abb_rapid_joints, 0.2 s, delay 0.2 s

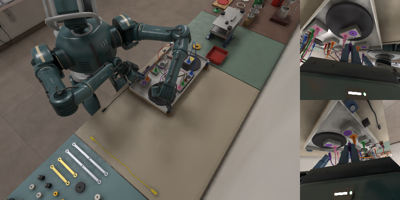R joints 102 0 -97 121 64 -51 55, 254 189 119, 13 63 -76, -98 19 -1, 9. L joints 108 35 -115 92 122 -112 -151, 379 231 118, -58 29 -76, -43 -90 -2, 9. Torso joints 321. Base. Camera 821 -117 924, -44 28 -86, 54 84 0
T_ROB_R: MoveAbsJ [101.7,0.1,-96.8,120.8,63.6,-50.5,55.0], vmax, fine, tool0;
T_ROB_R: g_MoveTo 9.1;
T_ROB_L: MoveAbsJ [107.7,34.5,-115.0,92.0,122.1,-111.6,-151.4], vmax, fine, tool0;
T_ROB_L: g_MoveTo 9.0;
Set_torso [321.1];
Set_base [0.0,0.0,0.0];

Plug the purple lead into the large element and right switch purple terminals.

T_ROB_R: MoveAbsJ [101.3,-0.3,-97.2,120.2,63.3,-50.2,54.6], vmax, fine, tool0;
T_ROB_R: g_MoveTo 0.1;
T_ROB_L: MoveAbsJ [107.5,35.0,-115.0,92.8,121.9,-111.2,-151.1], vmax, fine, tool0;
T_ROB_L: g_MoveTo 0.0;
Set_base [0.0,0.1,0.0];
